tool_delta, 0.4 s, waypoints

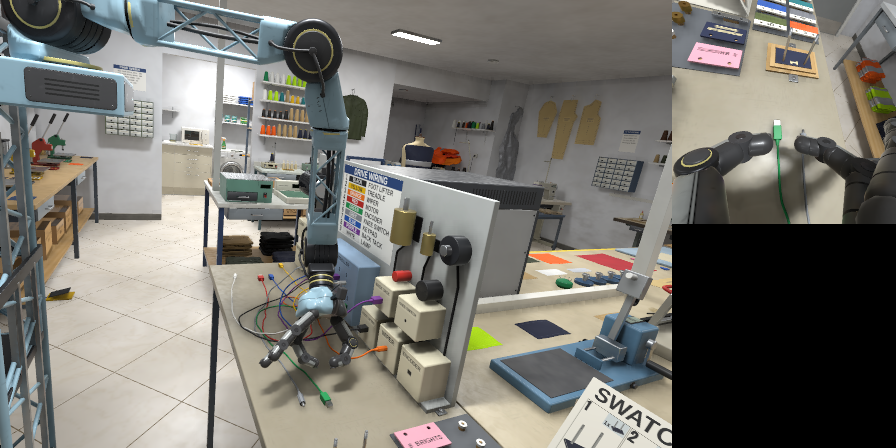R 32 497 727, 14 71 -69, -91 -18 -36, 25, tips 0 -25 158, 30 124 157, 0 23 160, -30 123 158. Base. Camera 565, 3 24 97, 99 -11 0

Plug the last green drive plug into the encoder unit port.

R472491547496499504501t500500499i500500500m500500500r500502498 B500500500
